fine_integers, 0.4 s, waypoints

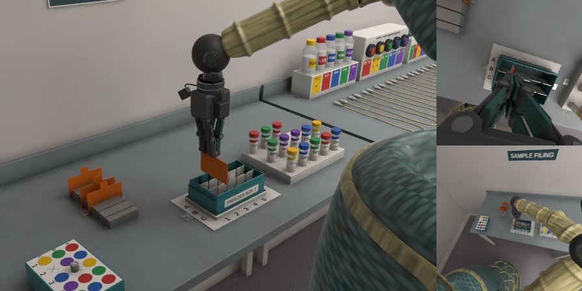R 676 -11 159, 0 0 -100, 22 -97 0, 1. Base. Camera -213 491 669, 77 -46 -44, -50 -87 3
67617,-1063,15936,31198,3522,-9,81,0,0,0

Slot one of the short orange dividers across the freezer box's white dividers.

67751,-994,13201,31202,3538,-13,0,8,0,3
